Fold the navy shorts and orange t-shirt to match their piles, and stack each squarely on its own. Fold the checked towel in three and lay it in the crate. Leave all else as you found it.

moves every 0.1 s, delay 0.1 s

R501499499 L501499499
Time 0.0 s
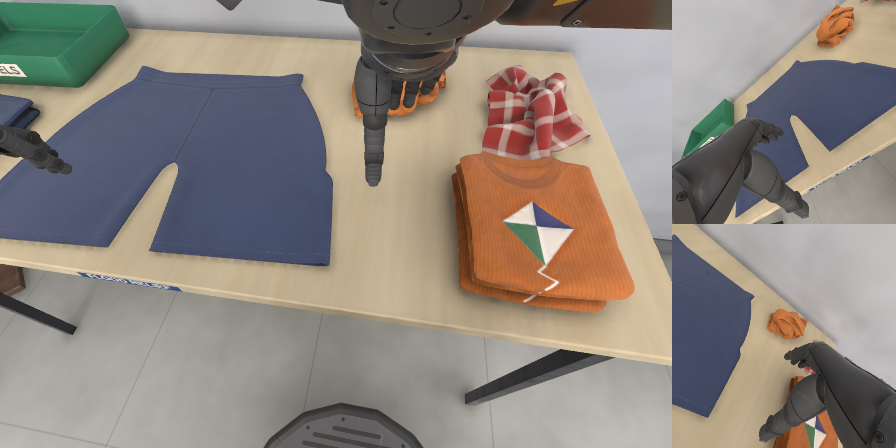C556 R511560320500600500516500599096t515488623i521606624m504606625r487607622l472604602e586516285 L411573308500600500484500401096t515512623i521394624m504394625r487393622l472396602e368576239 E510546

E510499
E534496
E567492
E600488
E620485
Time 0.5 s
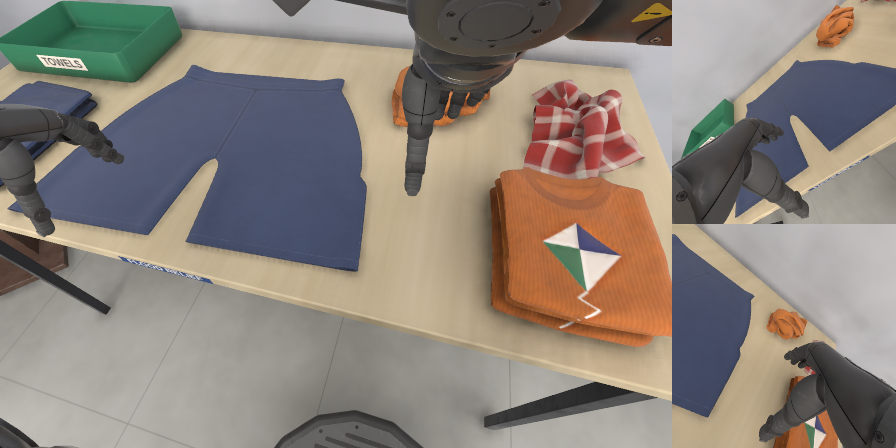C555 R524561317500600499532500595096t515488623i521606624m504606625r487607622l472604602e593517271 L424573321500600500468500405096t515512623i521394624m504394625r487393622l472396602e371576260 E519544

E624484
E610486
E580490
hold
hold
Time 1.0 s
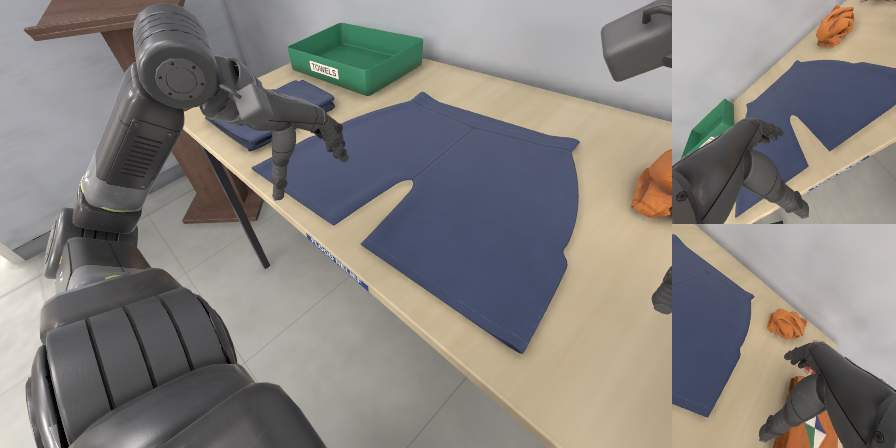C547 R567563291500600500577500563096t515488623i521606624m504606625r487607622l472604602e600519215 L484576348500600500423500437096t515512623i521394624m504394625r487393622l472396602e407579325 E552540

hold
hold
hold
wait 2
B500501500
B501506500
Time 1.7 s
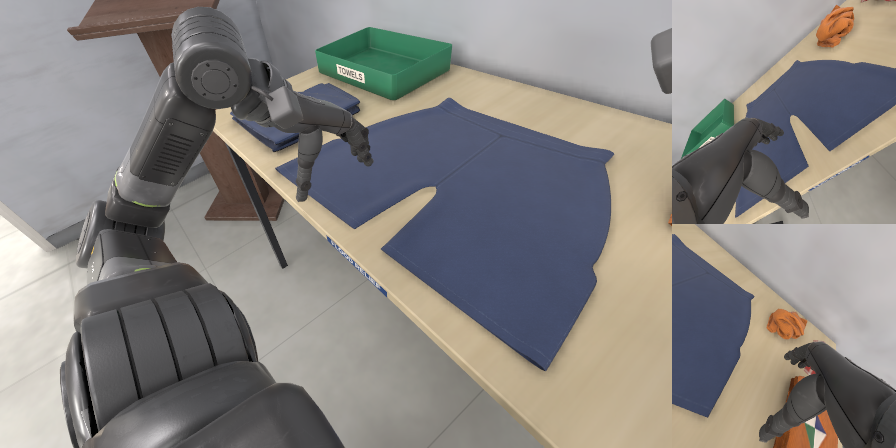C547 R569564288500600500580500560096t515488623i521606624m504606625r487607622l472604602e600519211 L489576348500600500420500440096t515512623i521394624m504394625r487393622l472396602e411579328 E554540

B501514500
B502522500
B502529500
B503536501
B504543501
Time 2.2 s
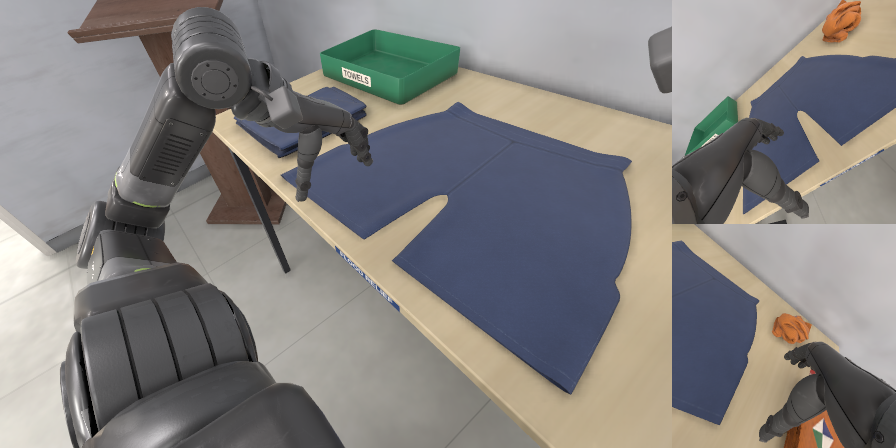C546 R569564288500600500580500560096t515488623i521606624m504606625r487607622l472604602e600519210 L489576349500600500420500440096t515512623i521394624m504394625r487393622l472396602e412579327 E554540

B505548500
B505553500
B505557500
B505560501
B506563501
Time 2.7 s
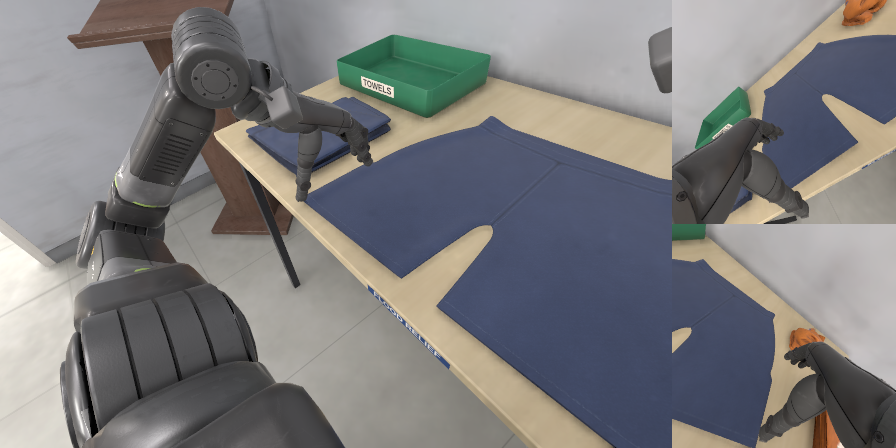C546 R569564288500600500580501560096t515488623i521606624m504606625r487607622l472604602e601519209 L489576349500600500420500440096t515512623i521394624m504394625r487393622l472396602e413579326 E554540

B506563501
B506564500
B505565500
B505562500
B505560501
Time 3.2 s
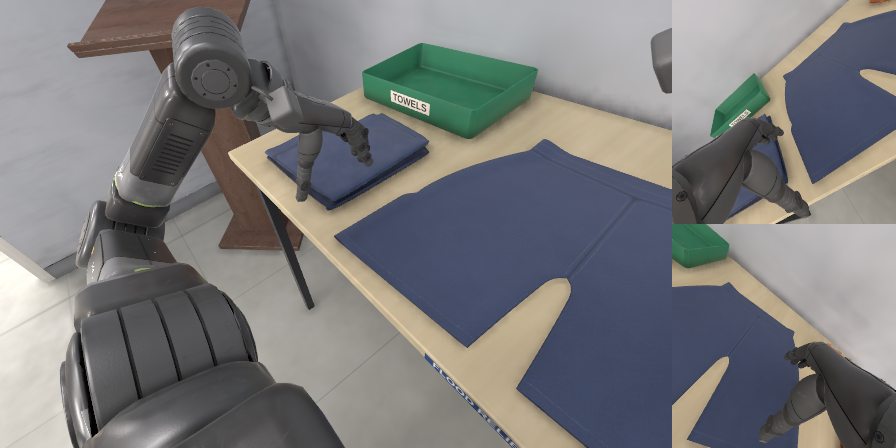C547 R569564288500600499580501560096t515488623i521606624m504606625r487607622l472604602e601519208 L489576348500600500420500440096t515512623i521394624m504394625r487393622l472396602e413579325 E554540

B505558501
B505553501
B505548500
B504542500
B503536500
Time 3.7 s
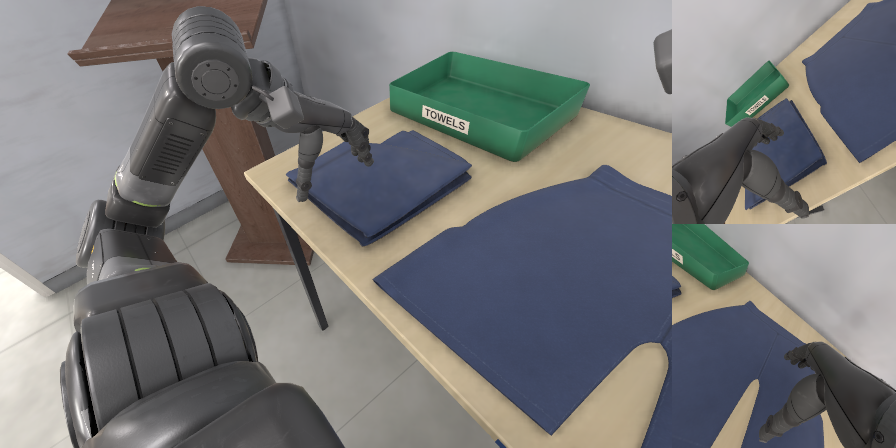C547 R570564287500600500580500560096t515488623i521606624m504606625r487607622l472604602e601519208 L489576348500600500420500440096t515512623i521394624m504394625r487393622l472396602e413579326 E554540

B502528500
L500498498 B502521500
B501514500
hold
hold
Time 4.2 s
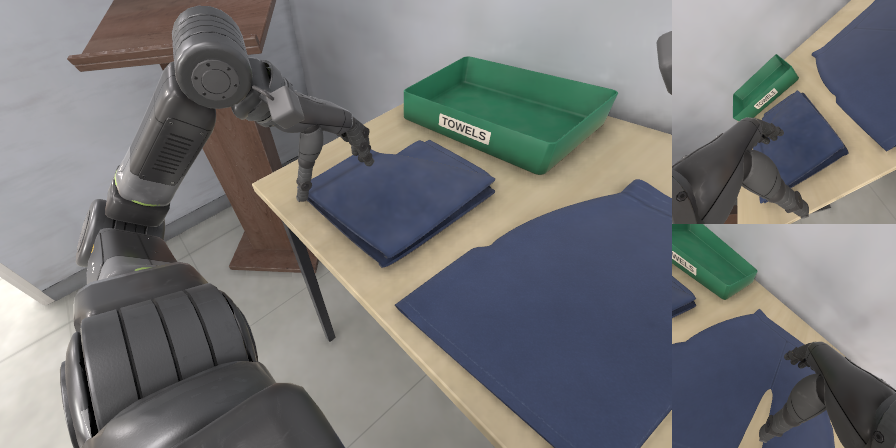C547 R570564287500600499580501560096t515488623i521606624m504606625r487607622l472604602e601519210 L489576348500600500420500440096t515512623i521394624m504394625r487393622l472396602e412579328 E554540

hold
hold
hold
hold
hold
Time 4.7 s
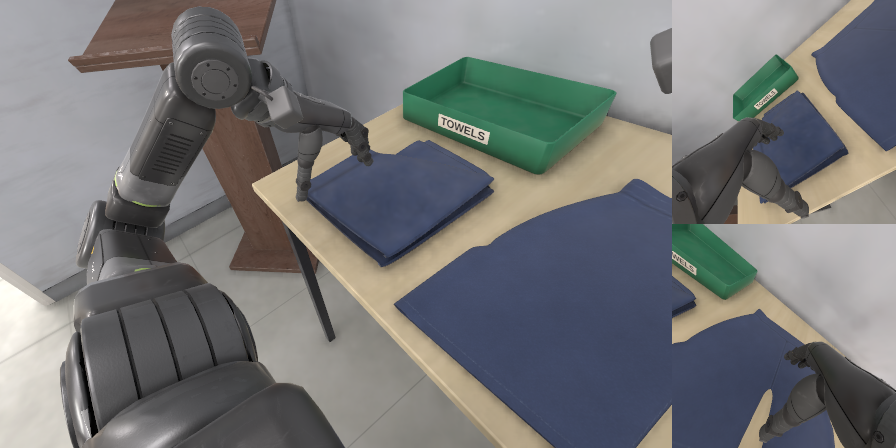C547 R569564288500600500580501560096t515488623i521606624m504606625r487607622l472604602e600519211 L489576349500600500420500440096t515512623i521394624m504394625r487393622l472396602e411579328 E554540

hold
hold
B500499502
B499496509
B499490521
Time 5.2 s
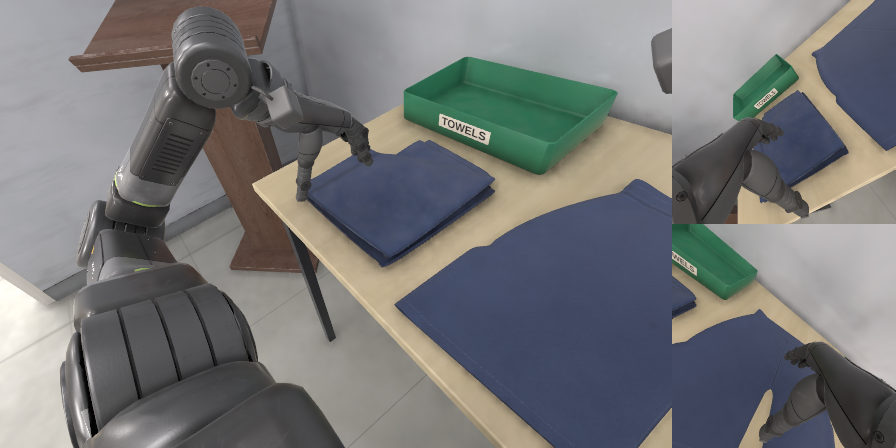C547 R569564288500600500580500560096t515488623i521606624m504606625r487607622l472604602e600519211 L489576348500600500420500440096t515512623i521394624m504394625r487393622l472396602e411579329 E554540

B498484533
B498478544
B497474553
B497470562
B497467569
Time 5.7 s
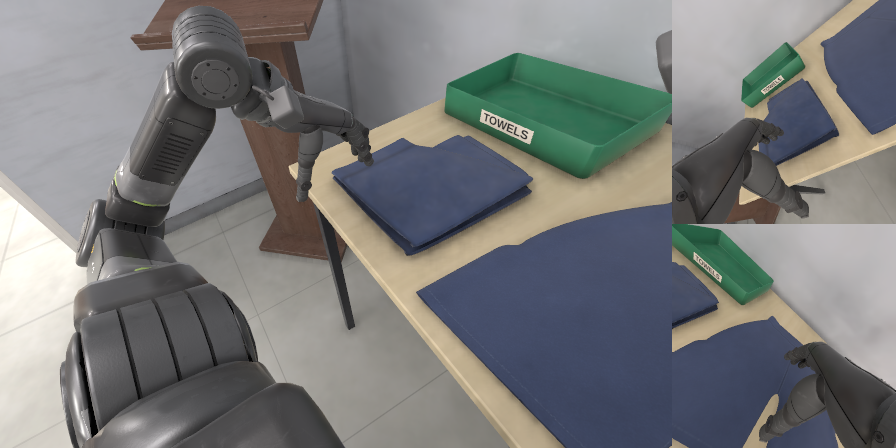C547 R570564288500600500580501560096t515488623i521606624m504606625r487607622l472604602e599519209 L489576348500600500420500440096t515512623i521394624m504394625r487393622l472396602e413579332 E554540

B497465574
B497463578
B497462581
B497462580
B497462579
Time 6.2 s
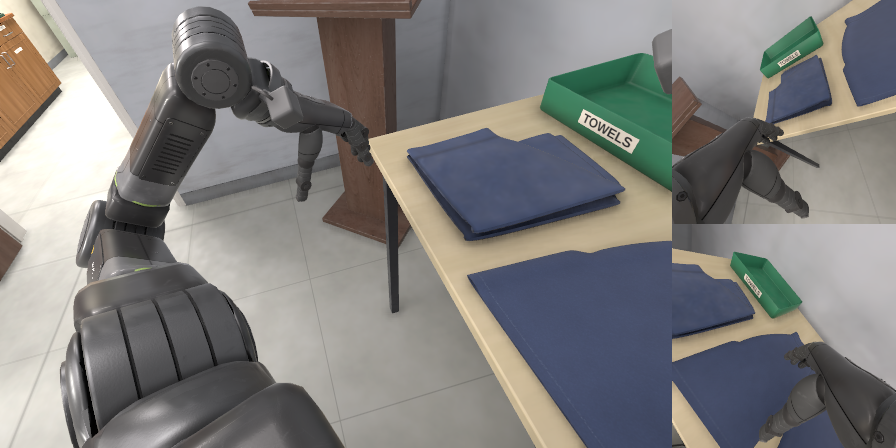C547 R569563288500600500580500560096t515488623i521606624m504606625r487607622l472604602e599519209 L489576348501600500420500440096t515512623i521394624m504394625r487393622l472396602e414579333 E554540

B497464574
B497467570
B497470563
B497474554
B498478545
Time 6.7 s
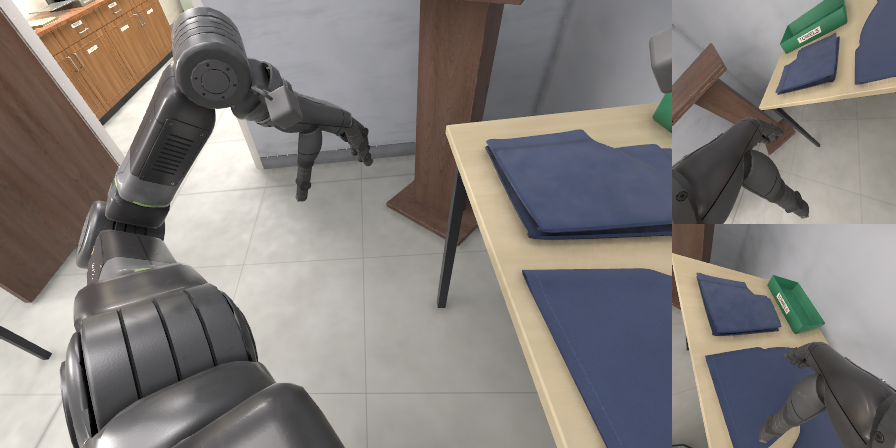C546 R569564288500600500580500560096t515488623i521606624m504606625r487607622l472604602e599519210 L489576349501600500420500440096t515512623i521394624m504394625r487393622l472396602e413579331 E554540

B498484534
B498489524
B499495512
hold
hold
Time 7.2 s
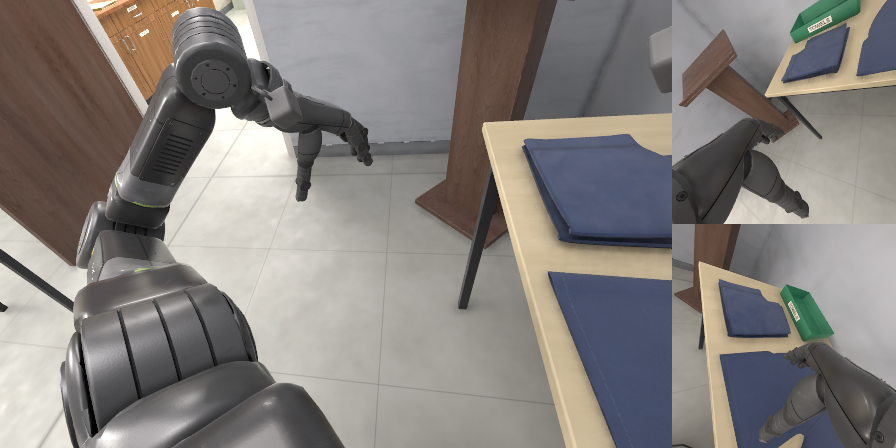C546 R569563288500600500580500560096t515488623i521606624m504606625r487607622l472604602e599519212 L489576349501600500420500440096t515512623i521394624m504394625r487393622l472396602e411579329 E554540

hold
hold
hold
hold
hold
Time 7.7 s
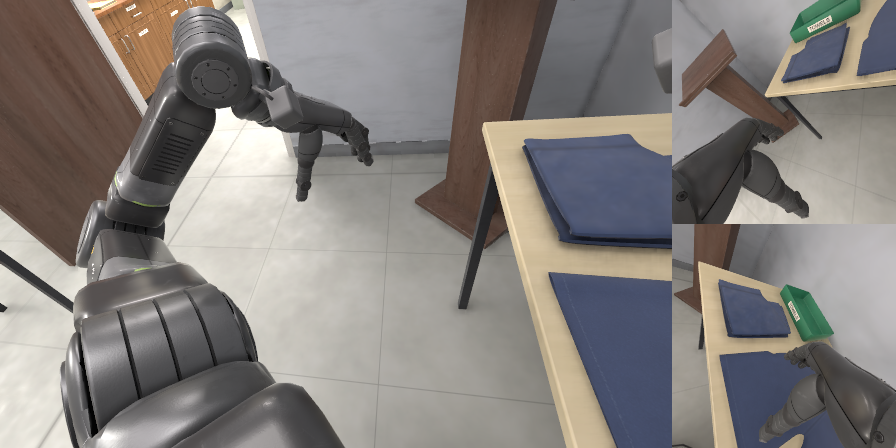C547 R569564288500600500580500560096t515488623i521606624m504606625r487607622l472604602e600519211 L489576348500600500420500440096t515512623i521394624m504394625r487393622l472396602e411579328 E554540

hold
E491500
E470500
E439501
E406502
E376502
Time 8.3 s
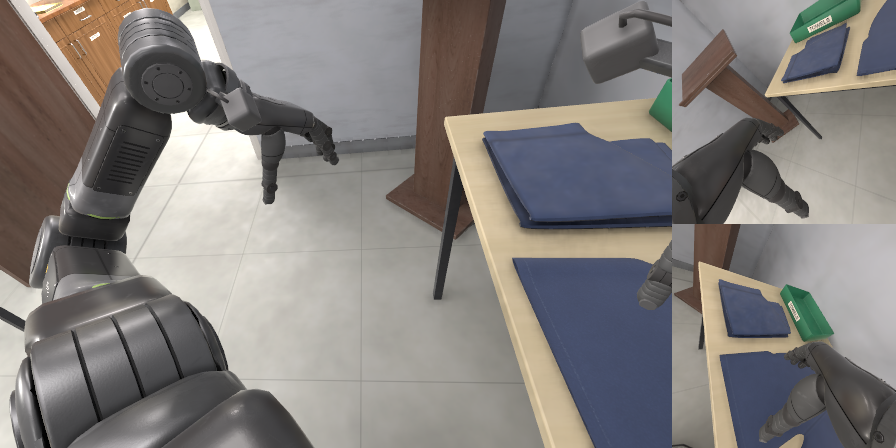C548 R560563297500600500570500571096t515488623i521606624m504606625r487607622l472604602e602519225 L472576345500600500429500429096t515512623i521394624m504394625r487393622l472396602e398579314 E546540

E355502
E342502
E340502
E348502
E367502
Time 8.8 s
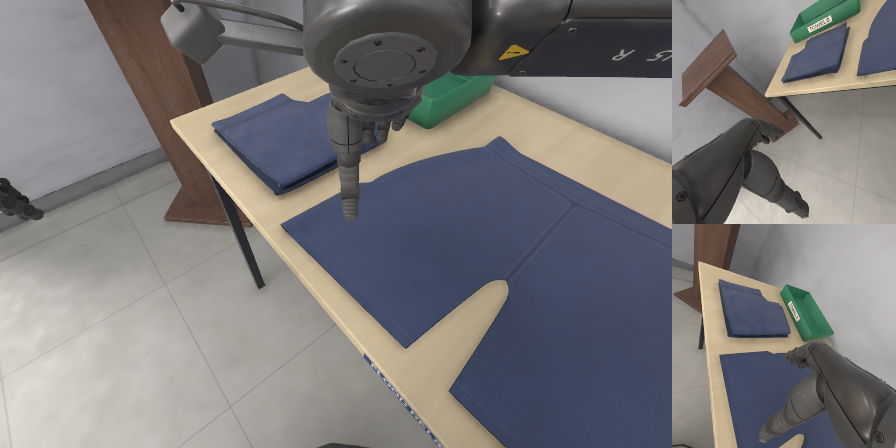C552 R497562319500600499501500600096t515488623i521606624m504606625r487607622l472604602e577517296 L400574293500600500498500400096t515512623i521394624m504394625r487393622l472396602e369577219 E502541

E394502
E427501
hold
hold
hold
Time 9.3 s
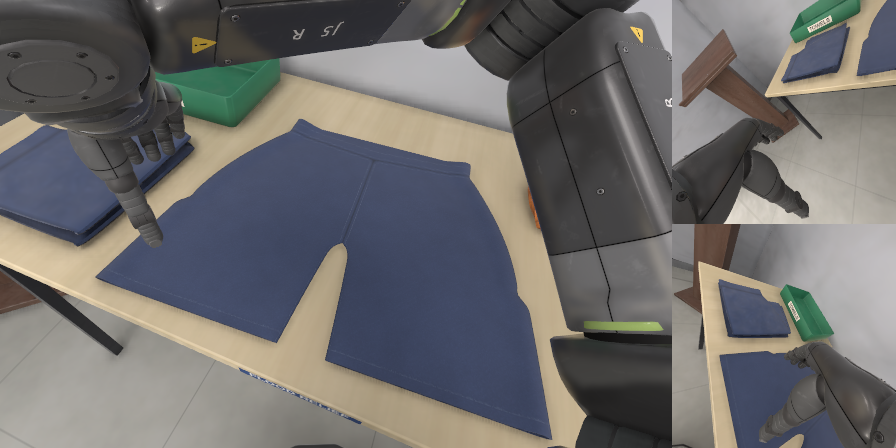C551 R458562308500600500457500590096t515488623i521606624m504606625r487607622l472604602e540518323 L383574241500600500543500410096t515512623i521394624m504394625r487393622l472396602e387577161 E475541

hold
hold
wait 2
R504499509t500501500i500499500m500499500r500499500l500499500 L505499505500503500500t500499500i500501500m500501500r500501500l500501500
R507499519500501500500t500502501i500498501m500497500r500497500l500498501 L509499512500507500500t500498501i500502501m500503500r500503500l500502501
R511500531t500504501i500498501m500498500 L513498520500512500500t500495502i500503501m500502500
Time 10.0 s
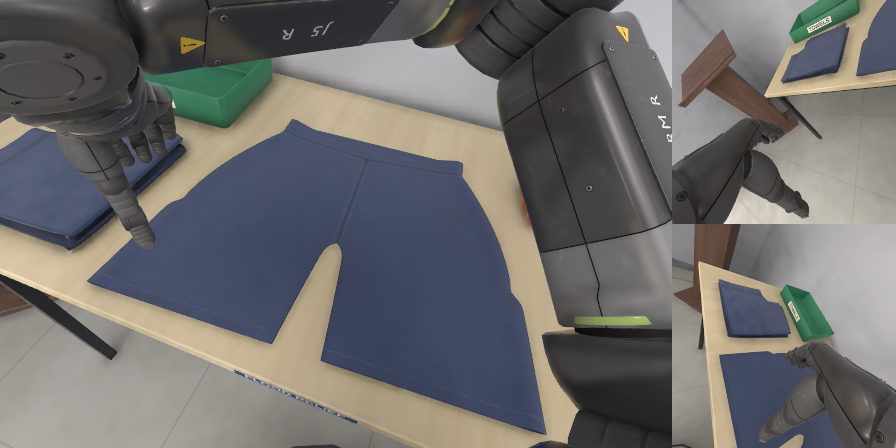C551 R458562310500600500456501590096t515489623i521605624m504606625r487606622l472603603e541519324 L384574241500600500541500409096t515511623i521395624m504394625r487394622l472397603e387576160 E474541

R513500539500502500500t500504501i500496501m500498500 L516499525500515500500t500497501i500503501m500502500r500502500
R514501543t500505501r500497500l500498501 L517499527500516500500m500503500r500502500l500503502
R514502542500502501500t500509502i500495501m500498500r500495500l500496502 L517499526501517500500t500497500i500503500r500503500l501500500
R514503541501502501500t500502500i500501499m500495500l500499501 L517500526501517500500t500498500i500501500m500501500r500504500l500503502
R514503540501502500500t500503500m500495500r500495500l500498501 L517500526501516500500t500491502i500505501m500502500r500505500l500503502
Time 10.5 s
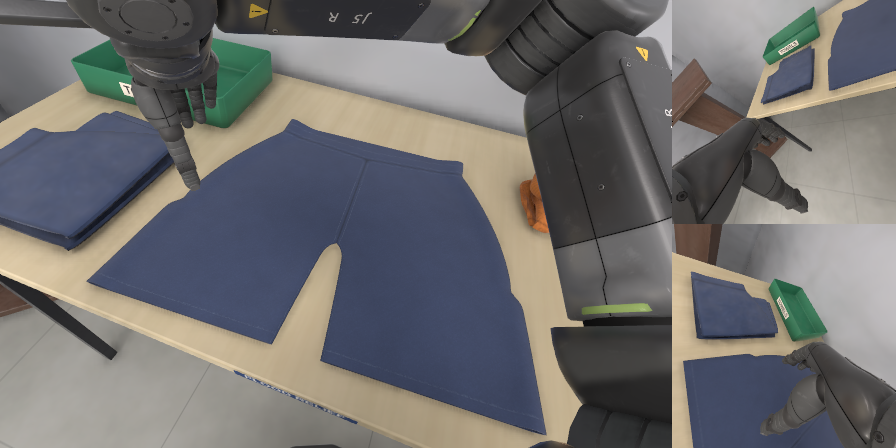C551 R463563328500600499459501591090t515495625i521596627m504603625r488601622l472601604e550523327 L391574253500600500517500402094t515507624i521399626m504398625r488398622l472399604e383566163 E474541

R513503540t500500499i500505498m500495500r500497500l500501500 L518500526500516500500t500498500i500503500m500504500
R513504539500502500500t500503500i500502498m500495500r500496500l500499501 L518500526500516500500t500493501i500504501m500503500r500504500l500503501
R513504539t500501500i500504499m500499500r500499500l500497502 L518501526501517500500t500503499i500499499r500502500
R513505538500502501500t500511501i500501500m500497500r500498500l501495502 L517501525501517500500t500499499i500503499m500505500r500504500l500502501
R512505536501502501500t500503500i500501499m500496500r500497500l501498501 L517501525501516500500i500502499
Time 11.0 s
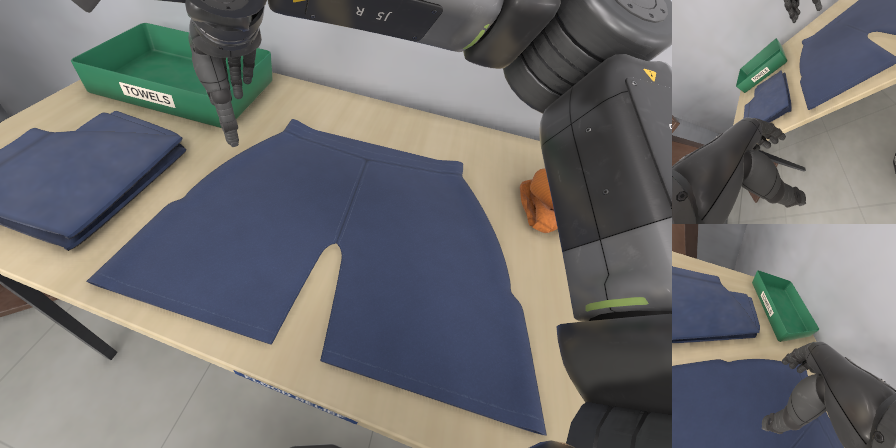C551 R470565350501600499461501592083t515499625i521596627m504596625r488595622l472599605e558528329 L399575267500600499487499401083t515500625i521403626m504401625r488404622l473406607e378548171 E474541

R512506536501502500500t500503499i500495499m500495500r500495500l500498501 L518502526501516500500t500498499i500504500m500505500r500504500l499500500
R512506536501502500500t500500499i500494499m500495500r500495500l500496502 L518502525501516500500t500498500i500501500m500501500l500501500e498472529
R512506536t500503499m500495500r500495500l500497501 L518502525500517500500t500492501i500506501m500502500r500504500l500503501e498476532
R512508535500501501500t500503500i500495499m500496500l500496502 L518502525500517500500t500497500i500502500m500502500r500502500
R512511535500501500500t500509500i500501500l500496501 L518503526501517500500t500497500m500501500r500504500l500503501
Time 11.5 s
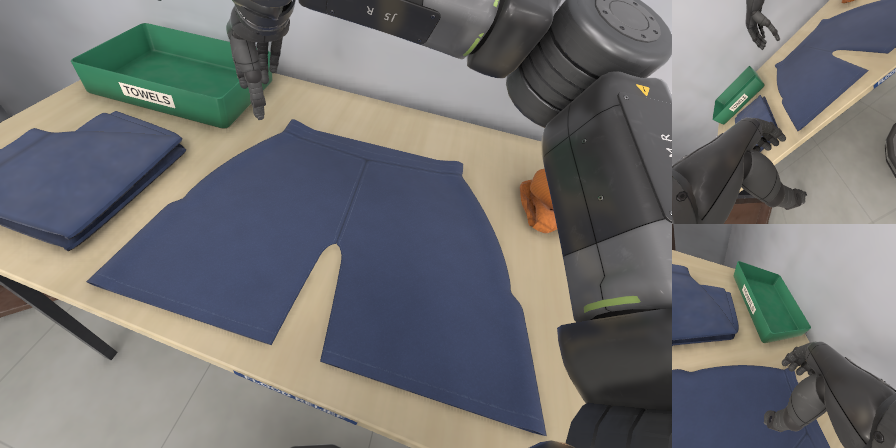C551 R475569369500600500464500593072t515504624i521592626m504590625r488590622l472593608e561533329 L408577281500600500458499409076t515499625i521408625m504407625r488408621l472408608e377532185 E474541

R511514534t500503500i501500500m500498500r500498500 L518503526501516500500t500488500i500505500m500504500
R510517532501501500500t500503500i500497500m500495500r500496500l500495500 L518503525500516500500t499497500i500503500m500505500r500505500l500503501
R510520532i500494499r500496500 L518504524500516500500t500497500i500504500m500505500r500503500
R511523532501501501500t500503500i500491500m500495500r500495500l500496500 L517505524500516499500t500500499i500503500m500505500r500505500l500504500
R510526532500501501500t500508500i500499500m500499500r500497500 L517509525501516500500i500504500m500505500
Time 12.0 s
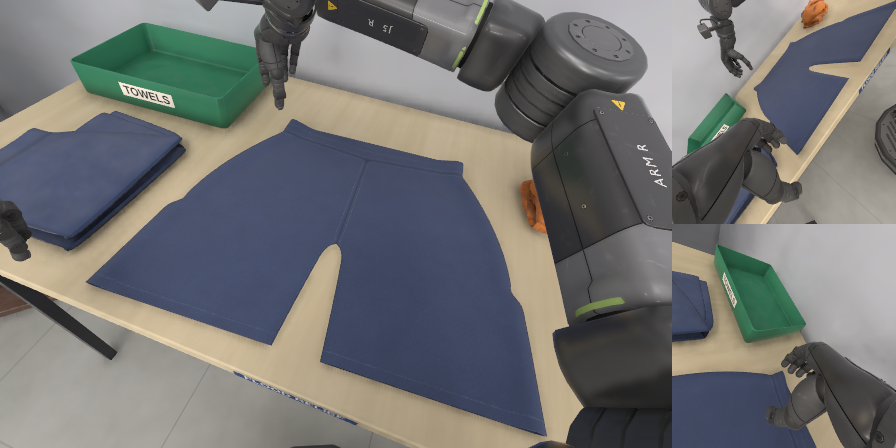C551 R480577387500600500466500594061t515510624i521588626m504584625r488585622l473586609e560538331 L417579294500600499433499426063t515491625i521413626m504412625r488414621l472412609e377524204 E474541

R510528532500501500500t500517498i500496500m500496499r500497500l500498500 L518514525501516500500t500497500i500504500m500505500r500505500l500504500
R509528529t500502500i500496500m500497500r500497500l500497500 L517523524500514500500t500497500i500504500m500505500l500503500
R509528527501501500500t500502500r500496500l500496500 L516531522500513500500t500495500i500505500m500505500r500504500l500504500
R507525523t500507499i500492499m500495500 L514533519501511500500t500498500i500501500m500501500
R505520518t500498500i500498500m500498500 L512529515501508500500t500491499i500504499m500502499r500502500l500502500
